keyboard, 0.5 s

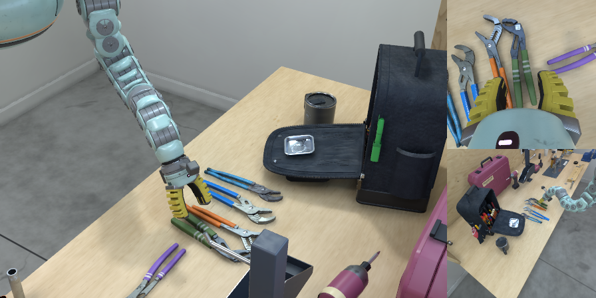R -69 913 1060, 37 86 -36, -70 -1 -72, 51. Camera 989, 0 58 82, 100 0 0

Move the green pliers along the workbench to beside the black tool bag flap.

> d8 f10 s7 x2
